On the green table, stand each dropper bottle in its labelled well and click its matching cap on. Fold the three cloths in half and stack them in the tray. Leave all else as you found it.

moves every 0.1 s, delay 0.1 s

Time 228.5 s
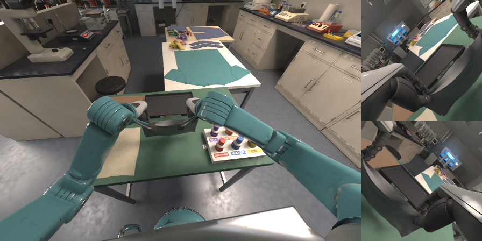C550 R512594337499599517481483597000t516537624i521552626m504553624e581585294 L464594333498599516498516401001t516463624i522448626m504446624e422597266 E492550

R498491530507500501500 L498491529508499501500
R498492531507499501500 L498492531508499501500
R498494531507499501500 L498493531507500501500
R498495532507499501500 L498495531507500500500
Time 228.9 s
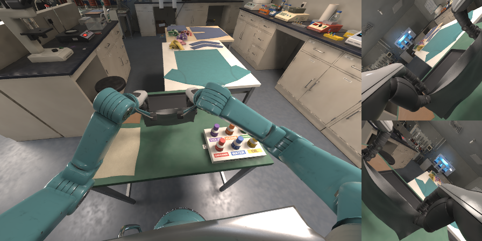C550 R511591350498597526480474595000t516537624i521552626m504553624e581582296 L463591346497596527499526404001t516463624i522448626m504446624e423594270 E492550

R497496532507500501500e499493506 L497496531507500500500e499492509
R497498532507500501500 L497498531507499501500e492487511
R498499532506500501500 L497499532506499501500e492486512
R498500532506499501500 L497500532506500501500e498489510
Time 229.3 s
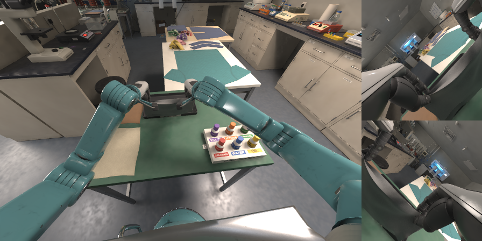C550 R510589364497594535480465592000t516537624i521552626m504553624e580580298 L462589359496594535499535406001t516463624i522448626m504446624e421590275 E492550

R497500532506499501500 L498500532506500500500e503493508
R497500533507499501500 L498500532507500500500e502491509
R497500533507500501500 L498500532507500501500e498487511
R498501532506500501500 L497501531506500501500e499486511
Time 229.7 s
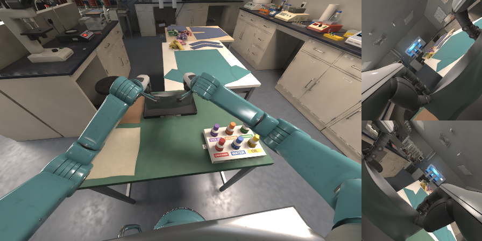C550 R509589378495590543480457588000t516537624i521552626m504553624e576578300 L462589373495590543499543410001t516463624i522448626m504446624e422585279 E492550

R497501532506500501500 L497501531506500500500
R497503532506499501500 L497502532506500500500
R497504532507499501500 L497504532507499501500
R497505532506500501500 L497505531506500501500
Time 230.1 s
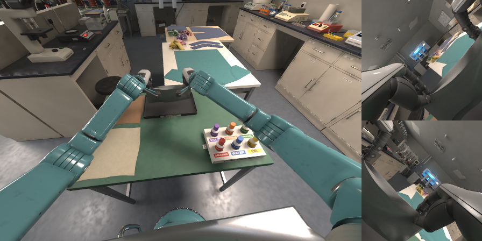C550 R508590392494586550480450584000t516537624i521552626m504553624e571576303 L460590387495586550499550414000t516463624i522448626m504446624e425581283 E492550

R496506531505500501500 L497506531506500500500
R496506530505500501500 L497507530505500500500
R497507528505500500500 L498508528505500501500
R498507524504500500500 L498506525504500501500
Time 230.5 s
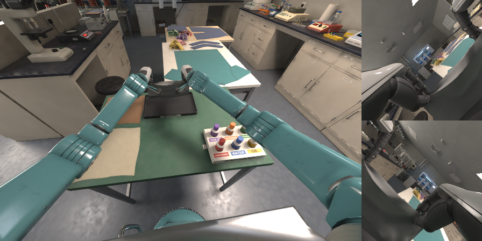C550 R506593405493582556480444580000t516537624i521552626m504553624e563574305 L459592400494582557499557418000t516463624i522448626m504446624e432576288 E492550

R498506521504500501500 L497506521503500500500
R498505517503500501500 L498505516503500500500
R498504513502500500500 L499505512e510486507
R498503508502500500500 L500503508502500500500e506488506
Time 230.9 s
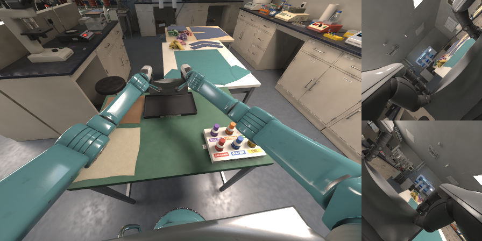C550 R506595414493580560480440578000t516537624i521552626m504553624e556571306 L458595408493580560498560420000t516463624i522448626m504446624e438570291 E492550

R499502505 L499502505e503492504
L500501502
hold
hold
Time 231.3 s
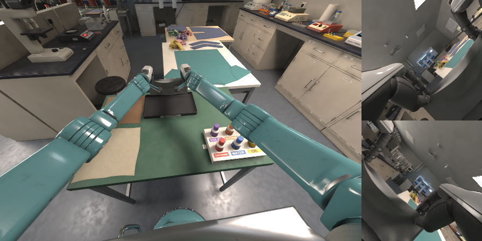C550 R505596415493579561480439577000t516537624i521552626m504553624e554570307 L458596410493579561499561421000t516463624i522448626m504446624e439567292 E492550

hold
hold
hold
hold
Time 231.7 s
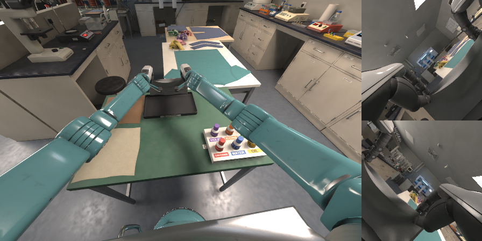C550 R505595415493579561480439577000t516537624i521552626m504553624e554570307 L458595410493579561499561421000t516463624i522448626m504446624e439567292 E492550

hold
hold
R500502500 L500501500
R500503500 L500503500
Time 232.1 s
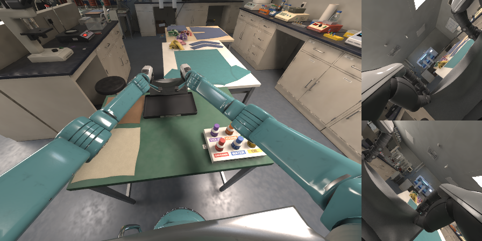C550 R505596415493579561480439577000t516537624i521552626m504553624e554570307 L458596410493579561499561421000t516463624i522448626m504446624e439567293 E492550

R500506499 L500506499
R500508498500501500500 L500509498e497501500
R501512497 L500511497
R501513496 L500513496499500501500
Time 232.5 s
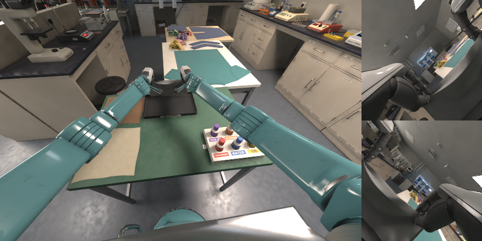C550 R505599415493579561481439577000t516537624i521552626m504553624e553572306 L458599410493579561499561421000t516463624i522448626m504446624e438568292 E492550

R501514494 L501514494
R501513493499500500500 L501514492499500500500
R501514492 L500513491
R501512491499500500500 L500513491499500500500
